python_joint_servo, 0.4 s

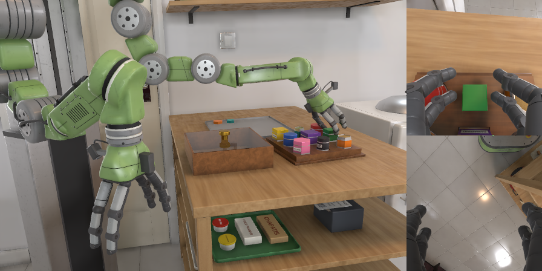R joints 10 -25 76 64 115 153 14, 451 -266 927, 0 0 -100, -1 100 0, 126, tips 18 -74 147, 18 74 147, -18 74 147, -18 -74 147. L joints 28 21 56 17 10 -70 126, 661 552 927, 42 39 -82, 67 -74 0, 50, tips 18 33 147, 18 -33 147, -18 -33 146, -18 33 146. Torso joints 728. Base. Camera 830 -648 1226, -49 83 -27, 87 50 -4
right.servo_j([0.183, -0.430, 1.319, 1.116, 2.012, 2.673, 0.251])
right.gripper.move(0.126)
right.move_thumb(0.018, -0.074, 0.147)
right.move_index(0.018, 0.074, 0.147)
right.move_middle(-0.018, 0.074, 0.147)
right.move_ring(-0.018, -0.074, 0.147)
left.servo_j([0.496, 0.364, 0.969, 0.296, 0.173, -1.222, 2.192])
left.gripper.move(0.050)
left.move_thumb(0.018, 0.033, 0.147)
left.move_index(0.018, -0.033, 0.147)
left.move_middle(-0.018, -0.033, 0.146)
left.move_ring(-0.018, 0.033, 0.146)
torso.move(0.728)
base.move(0.000, 0.000, 0.000)

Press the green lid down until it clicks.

left.servo_j([0.496, 0.362, 1.015, 0.296, 0.194, -1.273, 2.201])
left.gripper.move(0.026)
left.move_thumb(0.018, 0.020, 0.147)
left.move_index(0.018, -0.020, 0.147)
left.move_middle(-0.018, -0.020, 0.146)
left.move_ring(-0.018, 0.020, 0.146)
